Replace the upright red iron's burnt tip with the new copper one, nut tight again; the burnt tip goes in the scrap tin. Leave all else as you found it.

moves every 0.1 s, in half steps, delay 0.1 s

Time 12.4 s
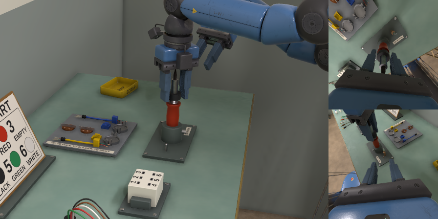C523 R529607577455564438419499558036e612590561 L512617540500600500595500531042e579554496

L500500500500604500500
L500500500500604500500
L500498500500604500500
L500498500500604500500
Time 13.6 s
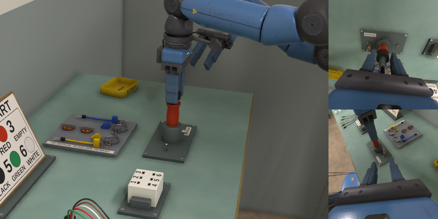C523 R529607577455564438419499558036e612590561 L512617540500600500452500412042e579554496

L500500500500604500500
L500500500500604500500
L500498500500606500500
L500498500500606500500
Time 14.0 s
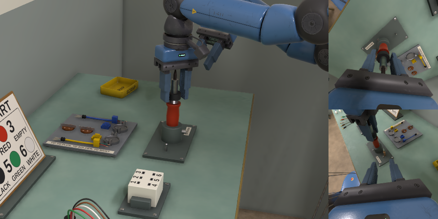C523 R528607577455564438419499558036e612590561 L512617540500600500404500473042e578553496

L500500500500604502500
L500500500500604502500
L502500500500604500500
L500498500500604500500
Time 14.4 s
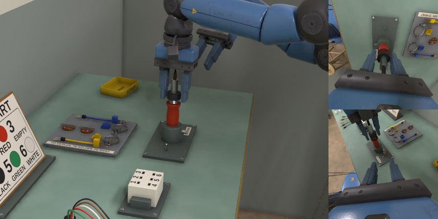C523 R528607577455564438419499558036e612590561 L512617540500600500409500541042e579554496

L500500500500604500500
L500500500500604500500
L500500500500604500500
L500498500500604500500
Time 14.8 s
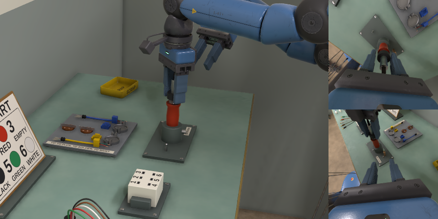C523 R528607577455564438419499558036e612590561 L512617540500600500475500597042e578553496

L500498500500598500500
L500498500500562500500
hold
hold
